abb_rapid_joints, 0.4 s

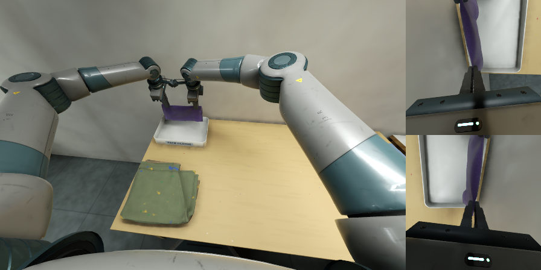R joints 98 -6 -111 57 -90 67 -24, 780 105 993, 34 0 -94, 94 -1 34, 7. L joints 91 39 -96 83 77 -71 -45, 781 280 993, 34 0 -94, -94 2 -34, 4. Torso joints 749. Base. Head 5 48. Camera 136 9 1472, 66 6 -75, 9 -100 0
T_ROB_R: MoveAbsJ [97.8,-6.1,-111.3,57.0,-90.1,66.7,-23.8], vmax, fine, tool0;
T_ROB_R: g_MoveTo 7.1;
T_ROB_L: MoveAbsJ [91.2,39.4,-95.9,82.9,77.2,-70.7,-44.5], vmax, fine, tool0;
T_ROB_L: g_MoveTo 3.8;
Set_torso [749.2];
Set_base [0.0,0.0,0.0];
Set_head [5.1,48.0];

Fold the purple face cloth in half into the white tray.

T_ROB_R: MoveAbsJ [95.6,-6.6,-112.2,55.8,-91.3,65.1,-23.7], vmax, fine, tool0;
T_ROB_R: g_MoveTo 4.7;
T_ROB_L: MoveAbsJ [89.0,39.0,-96.2,82.0,75.4,-68.6,-44.0], vmax, fine, tool0;
T_ROB_L: g_MoveTo 1.1;
Set_base [0.0,0.1,0.0];
